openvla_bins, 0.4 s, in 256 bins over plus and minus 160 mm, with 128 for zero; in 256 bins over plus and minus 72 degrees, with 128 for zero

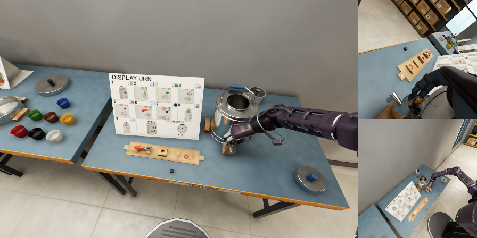R 229 98 655, -8 58 81, -100 -3 -8, 37, tips 12 15 104, 20 64 106, 5 64 105, -8 33 55, -18 33 50. Base. Camera 671, 0 -63 -78

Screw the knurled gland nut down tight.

127 128 128 127 130 131 78 128 133 128 128 122 128 128 123 128 128 128 128 128 128 128 128 128 128
